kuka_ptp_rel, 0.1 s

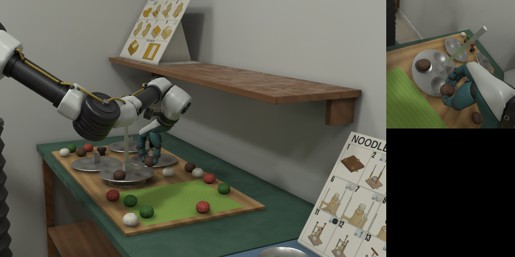R joints 15 53 83 87 -88 -70, 420 -453 96, 0 1 -100, 40 92 1, 28, tips 15 23 125, 24 65 126, 6 66 125, -10 42 58, -22 41 52. Torso joints 388. Base. Camera -1012 -1067 540, 93 30 -22, 31 -95 1

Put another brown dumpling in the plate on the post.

PTP_REL {A1 1.39, A2 -2.64, A3 1.27, A4 -2.82, A5 -0.94, A6 2.76}
GRIP(13.6)
